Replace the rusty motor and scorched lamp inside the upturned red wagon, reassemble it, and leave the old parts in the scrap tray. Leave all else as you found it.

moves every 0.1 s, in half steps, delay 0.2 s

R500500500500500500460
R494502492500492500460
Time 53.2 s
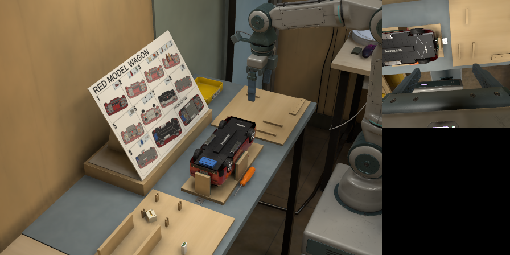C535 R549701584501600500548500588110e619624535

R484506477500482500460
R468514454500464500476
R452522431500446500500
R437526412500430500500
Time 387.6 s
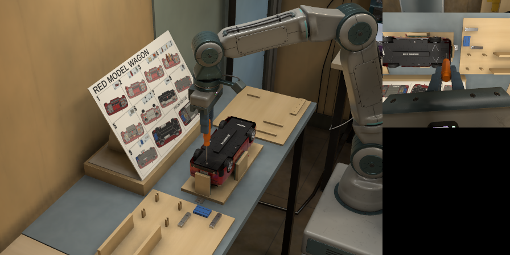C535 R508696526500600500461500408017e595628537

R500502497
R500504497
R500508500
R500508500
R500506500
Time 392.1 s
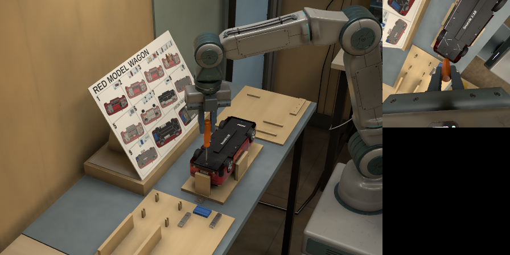C535 R508696525500600500592500538017e596628531

R501500502502376499500
R501500502502376499500
R501500502500378500500
R501500502500378500500
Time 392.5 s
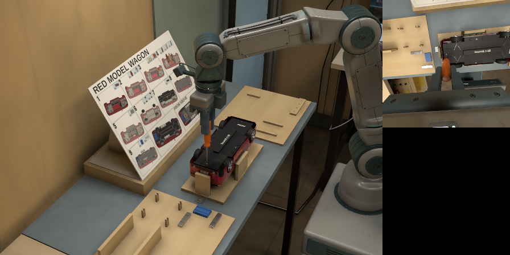C535 R508696526500600500527500596017e596628532

R501498502502378499500
R498498501503378500500
R498500501502378499500
R501500502502376499500
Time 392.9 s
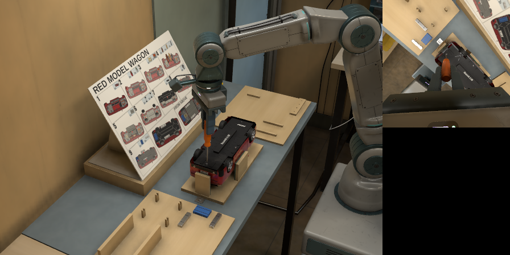C535 R509696526500600500452500587017e596628533

R498500501500376500500
R498500501500378500500
R498500501502378499500
R499500498503378500500
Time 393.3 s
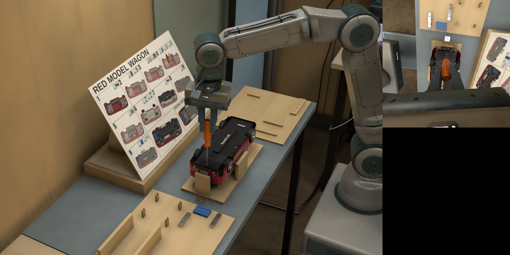C535 R508696526500600500400500505017e596628535

R499500498500376500500e500500500
R500502500500376500500
R499504498500386500500
R498506501500428500500
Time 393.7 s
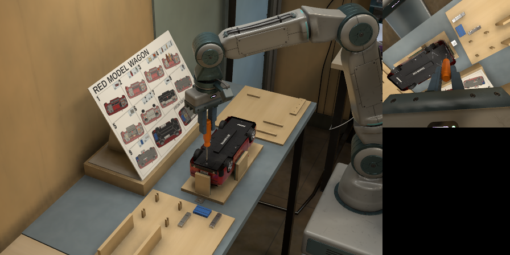C535 R508696526500600500434500425017e595628536

R500508500500480500500
R501506502500544500500
R501504502500594500500
R501504502498618501500
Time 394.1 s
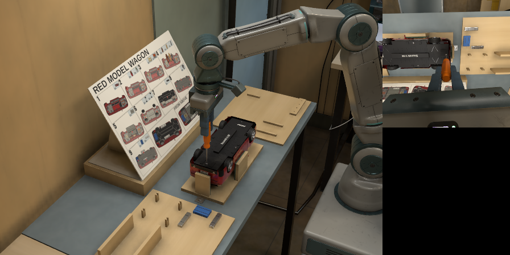C535 R508698526500600500449500414017e595628536

R503504500500624500500
R502504499500624500500
R502502499499624498500
R502502499497624500500
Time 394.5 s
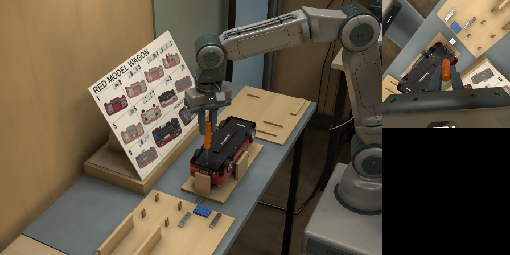C535 R508698526499600501401499485017e596628535

R502502499497624500500
R502502499498622501500
R502502499498622501500
R502502499497622500500
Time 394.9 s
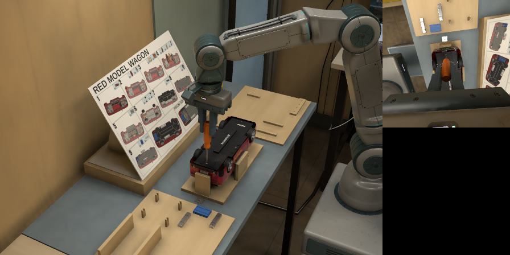C535 R509698526500600500427499568017e596628533

R499502498497622500500
R499502498497622500500
R499502498498624501500
R499502498498624501500
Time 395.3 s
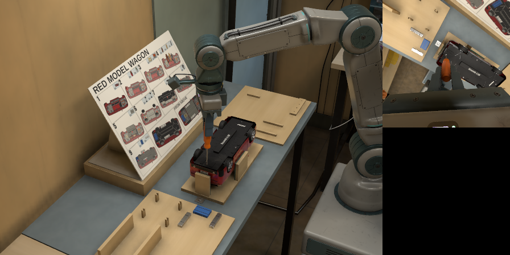C535 R509698526500600500507500600017e596628532

R499502498498622501500
R499502498498622501500
R497502500498622501500
R497502500498622501500
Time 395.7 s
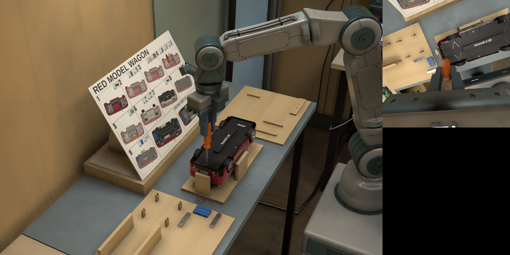C535 R508698525500600501583500556017e596628531

R498502501498624501500
R498502501498624501500
R498502501498622501500
R498502501498622501500
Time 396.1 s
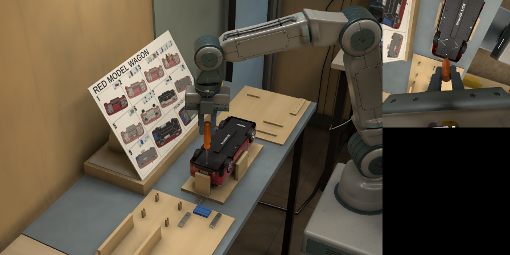C535 R508698525500600500595500470017e596628530

R498502501498614501500
R500502500498574501500
R500502500500528500500
hold
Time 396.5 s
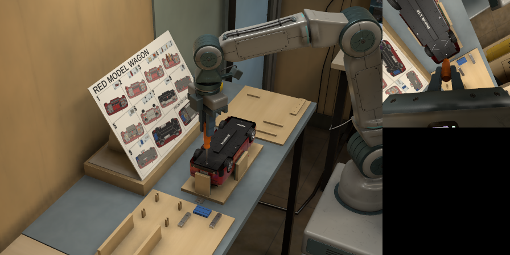C535 R508698526500600500552500415017e596628529

hold
R500496500
R500490500500492500500
R500490500500450500500
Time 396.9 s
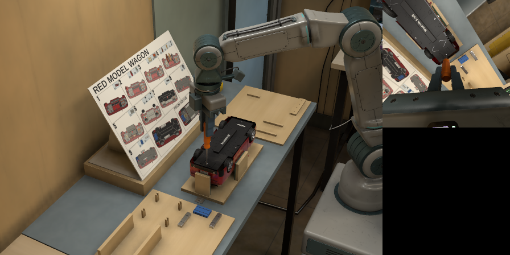C535 R508698526500600500547500412017e596628529

R500494500500404500500
R500498500502382499500
R502500499502378499500
R502500499500378500500
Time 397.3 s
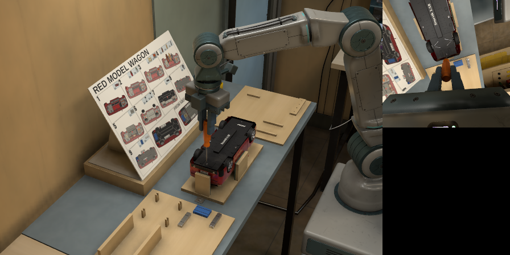C535 R508696526500600500588500452017e596628530

R502500499500378500500
R502500499502378499500
R502500499502376499500
R501500502502376499500
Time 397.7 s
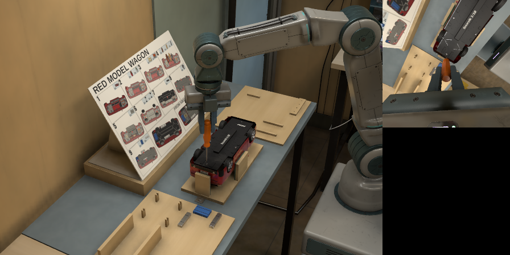C535 R508697525500600500592500538017e596628531

R503498503500378500500
R501498502500378500500
R501500502502378499500
R501500502503378500500
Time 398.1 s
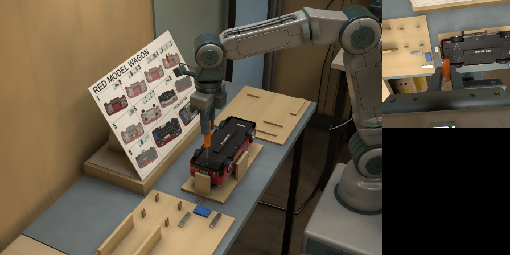C535 R508696526500600500528500596017e596628532

R501500502502378499500
R501500502502376499500
R498500501502376499500
R498500501500378500500
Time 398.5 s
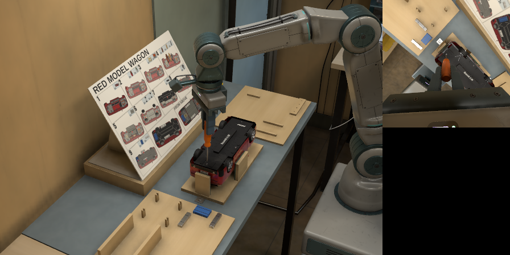C535 R509696526500600500442500581017e596628533

R498500501500378500500
R498500501500378500500
R500500500502376499500
R500500500503376500500
